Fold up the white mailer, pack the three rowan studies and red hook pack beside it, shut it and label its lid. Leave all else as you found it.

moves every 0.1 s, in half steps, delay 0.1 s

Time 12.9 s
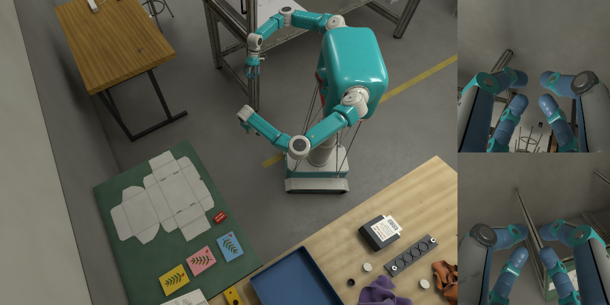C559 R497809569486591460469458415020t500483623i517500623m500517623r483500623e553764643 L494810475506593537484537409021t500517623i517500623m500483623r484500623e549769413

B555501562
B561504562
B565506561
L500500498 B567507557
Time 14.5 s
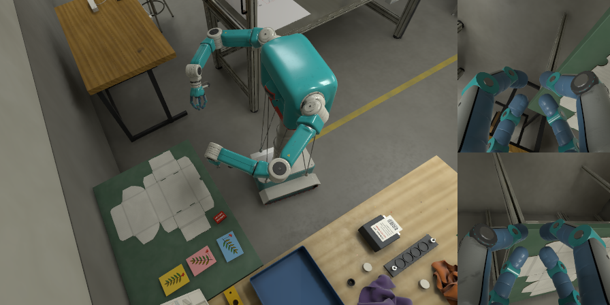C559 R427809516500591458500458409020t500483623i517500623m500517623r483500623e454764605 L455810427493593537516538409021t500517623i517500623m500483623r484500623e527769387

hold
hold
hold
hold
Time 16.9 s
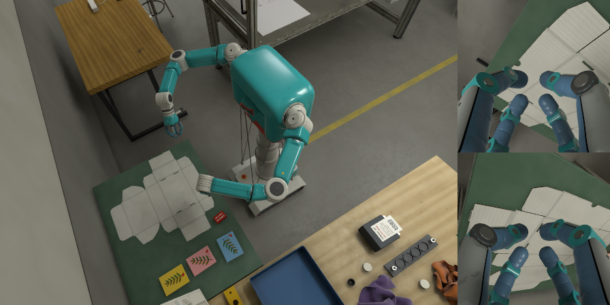C559 R397809471509591459519458411020t500483623i517500623m500517623r483500623e406764564 L443810390486593535534537414021t500517623i517500623m500483623r484500623e522769366

hold
hold
hold
hold
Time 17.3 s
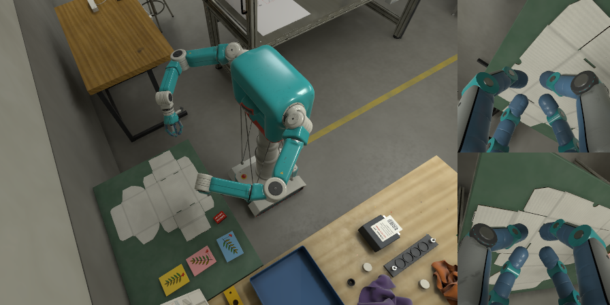C559 R397810471509591459518458411020t500483623i517500623m500517623r483500623e406764564 L443810390486593535534537414021t500517623i517500623m500483623r484500623e521769366

hold
hold
hold
R495534478490500498500 L498532475509500504500 B500500500
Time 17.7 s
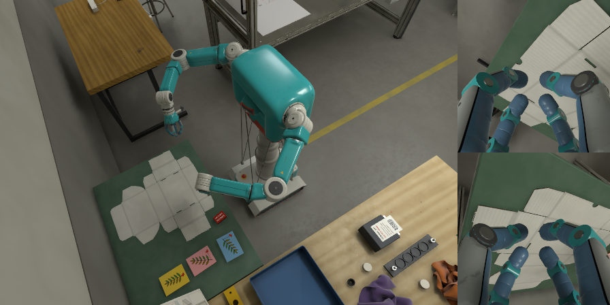C559 R397809471509591459518458411020t500483623i517500623m500517623r483500623e406764564 L443810390486593535534537414021t500517623i517500623m500483623r484500623e522769366

R491570454478500497500 L494568449517500506500
R487588443474500496500 L490586438521500507500
R487582445474500496500 L488580441520500509500
R490576456478500497500 L491574453517498508500
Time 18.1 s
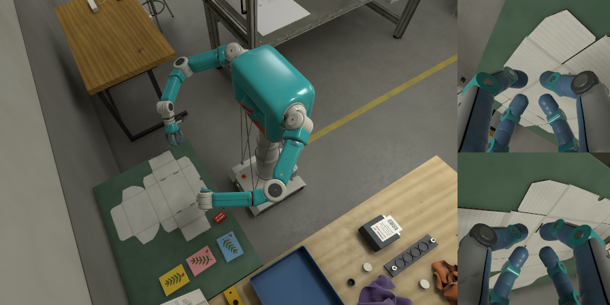C559 R394826460512582444517443420020t500483623i517500623m500517623r483500623e409779559 L440827378481586548532551420021t500517623i517500623m500483623r484500623e521778369

R494568466482500498500 L494566464513498505500
R497554479 L497554479507500504500
R498542489496500499500 L500542492
R501534496 L502534499500500500500
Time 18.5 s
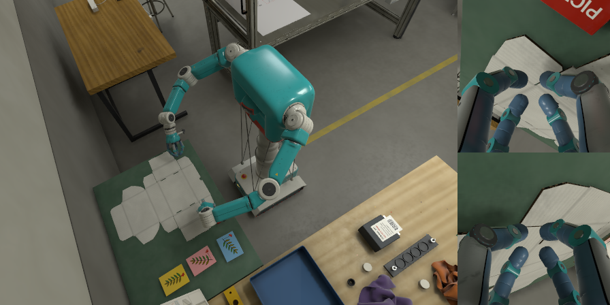C559 R392839454514577438516436425020t500483623i517500623m500517623r483500623e413788554 L439839373478582553531558424021t500517623i517500623m500483623r484500623e516783374

R504530499 L502532500
R502518500 L500518502
L500504502
R502502500t500496502 Lt500502501
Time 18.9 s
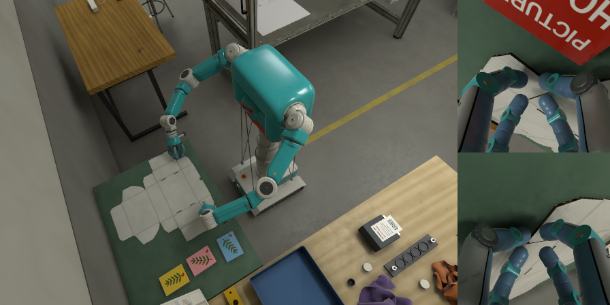C559 R393843454514577437516436425017t500487621i517500623m500517623r483500623e414790553 L439844373478582553531557424019t500515622i517500623m500483623r484500623e514785376

Rt500495502
Rt500494503 Lt500503502
R506498493t500493503 L499498506
R510496486t500492503 L496496509t500504502
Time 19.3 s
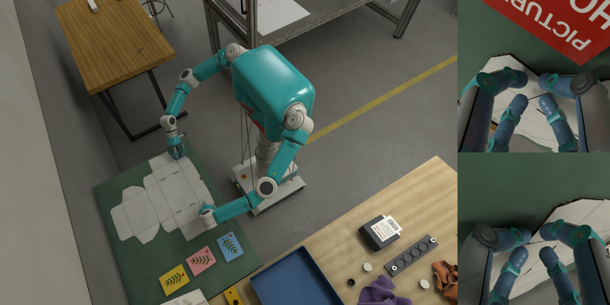C559 R393843454513577437516436425017t500486622i517500623m500517623r483500623e414790553 L439844373478582553531557424019t500515623i517500623m500483623r484500623e514785376

R513494481t500492503 L495496511
R510494486 L495496513
R499496506e497494505 L490496524t500503501
R489500526498500500500t500496502e496496524 L480498540t500502501
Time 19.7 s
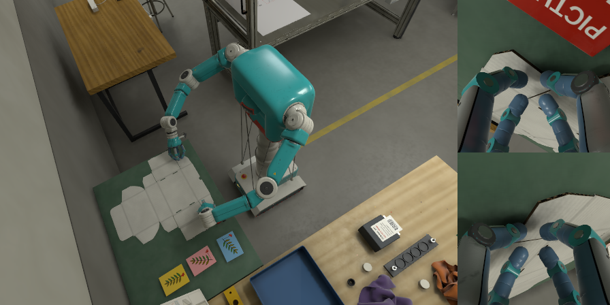C559 R394842452513577438516436425022t500482623i517500623m500517623r483500623e414789551 L438843375478582553531557424022t500519624i517500623m500483623r484500623e514785376

R485500544 L476500556
R487502552t500497502 L478500563t500500501
R497502553t500498502 L491502562t500499500e508510500
R508502551 L503502563t500498500
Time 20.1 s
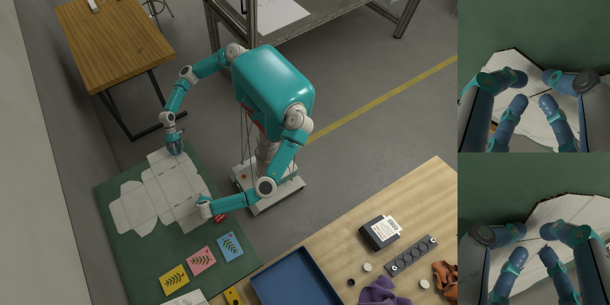C559 R390842462513577437516436425021t500482624i517500623m500517623r483500623e413789561 L434843386479583552531556424023t500519624i517500623m500483623r484500623e514786376

R525500549t500498501 L518502560t500498500
R539500542 L530500555501500502500
R549500537 L540500547t500497500
R554500532 L546498540t500496499
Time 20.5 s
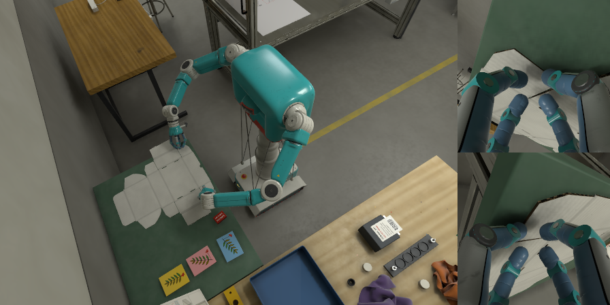C559 R396842472513577437516436425022t500482624i517500623m500517623r483500623e414788573 L440843396478583552531556423023t500519624i517500623m500483623r484500623e523789373

R552502525 L545498536
R545502519t500499500 L538500532
R531502510 L523500522t500496498
R516500502t500500501 L507498512
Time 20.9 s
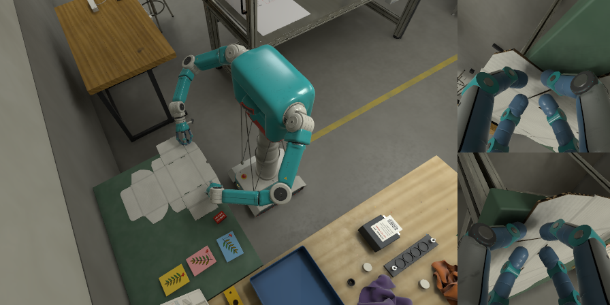C559 R404842477512577437517436425022t500481624i517500623m500517623r483500623e416788579 L448843401478583552531556423022t500518624i517500623m500483623r484500623e531790370

Rt500501500
Lt500496499
R509498498t500497500i504500500m500504500r496500500 L499492506504500501500t500500499i504500500m500496500r495500500
R503480503t500487500i512500500m500512500r488500500 L496464499504494499500t500510499i513500500m500487500r487500500
R501462506500502498500t500479499i518500500m500518500r482500500 L487438495505484497500t500520498i521500500m500479500r479500500
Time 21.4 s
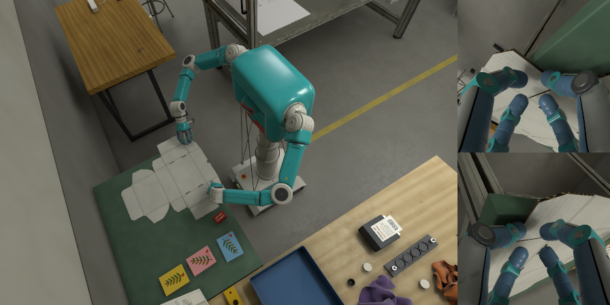C559 R404842477513577437516436425025t500480624i518500623m500518623r482500623e416787580 L448842401478582553532557424024t500519624i518500623m500482623r482500623e531790370

R507454504500510500500t500484499i515500500m500515500r485500500e491472512 L463448499506466491500t500529499i526500500m500474500r474500500e481474495
R520460493500518500500t500493499 L437472511507452487500t500521500i521500500m500479500r479500500
R531476483502526499500t500501500 L423486520510444486500
R541490475504530499500 L422490522510442484500
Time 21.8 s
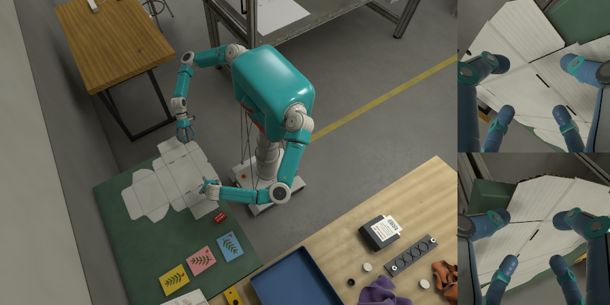C559 R407834477507577437509436424057t500463623i534500623m500534623r466500623e415784581 L438833402470581549555557440075t500545623i543500624m500457624r457500623e524786371

R546494470504532499500 L425490521510442484500
R544494470504534499500 L423490520510442486500
R542494471502534500500 L423490520510444486500
R544492470502532500500 L423488520510444486500
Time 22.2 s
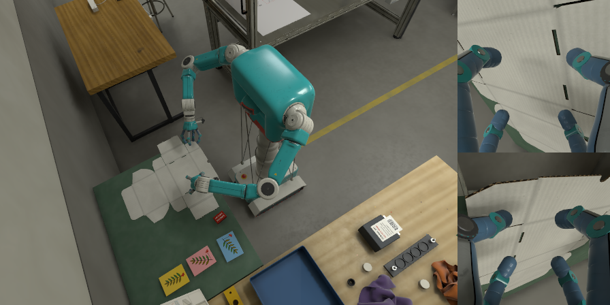C559 R415833470493579439489439422056t500465623i535500623m500535623r465500623e416791574 L420832406460582541581552474080t500547623i547500623m500453623r454500623e511785378

R544492470504532499500 L425488521508442485500
R542494471504534499500 L425490521508442485500
R542500471502532500500 L422492522510442484500
R540506473501530502500 L427496521510446486500
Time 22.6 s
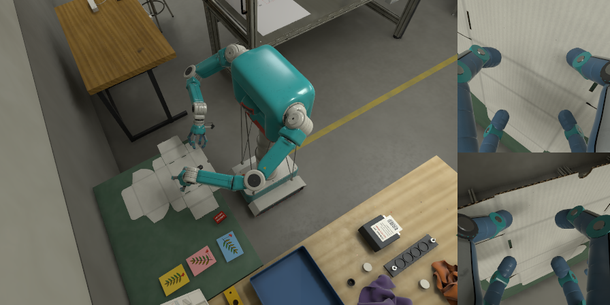C559 R424832464478580444470440426056t500465623i535500623m500535623r465500623e420800562 L403830410455585528589543515080t500547623i547500623m500453623r454500623e496781390

R527512482500520502500 L451514515506462491500
R516518492498510501500 L475532508503478495500
R507522498498504501500 L491540504500490498500
R502522500495502503500 L497540503
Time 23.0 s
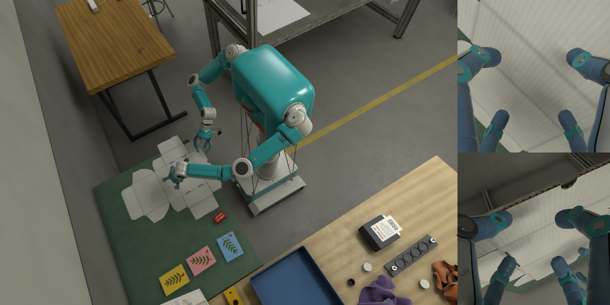C559 R429836460471580447461439430056t500465623i535500623m500535623r465500623e424805557 L393835412455587521585535539080t500547623i547500623m500453623r454500623e489781400

R501524502 L504534499
R501524502498500501500 L509522498
R500522500495498503500 L509518496
R500522500 L512526495t500501501
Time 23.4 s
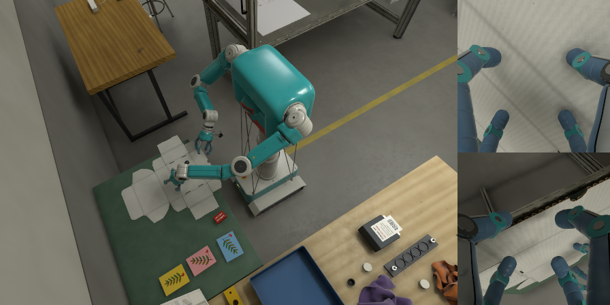C559 R429841460469578445462437432056t500465623i535500623m500535623r465500623e426808559 L393841412454586521585536539079t500546622i547500623m500453623r454500623e489783402

R498512500 L512526495
Lr498500501
Lt500505501r497500501
Lr496500501
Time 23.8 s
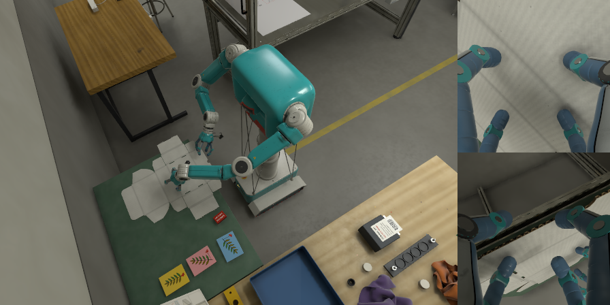C559 R429844460469577444463436433056t500465623i535500623m500535623r465500623e427808560 L394841412454586521585536539077t500543623i547500623m500453623r456500622e489784401

Lt500506501r495500501
Lt500507502
R499500498 Lr494500502
R497500495 Lt500508501
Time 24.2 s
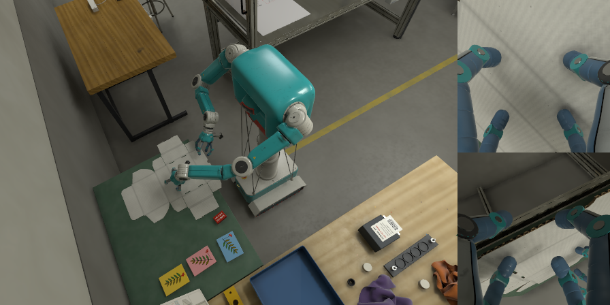C559 R429844460469577444463436433056t500465623i535500623m500535623r465500623e427809560 L394841412454586521585535539077t500543623i547500623m500453623r456500623e489783401

R497500495 Lt500509501r493500502
Lt500510500r492500501
hold
Lt500511500r491500501
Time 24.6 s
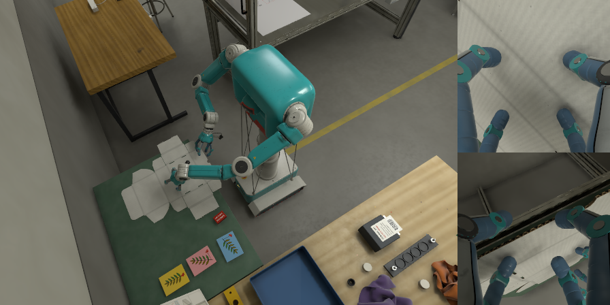C559 R429844460469577444463436433056t500465623i535500623m500535623r465500623e427809559 L394841412454586521585535540077t500543623i547500623m500453623r456500623e489783401

R493498496500502500500 Lt500512500
R484498488 Lr490500500
R478496482e489488487 Lt500513500r489500500
R476492482
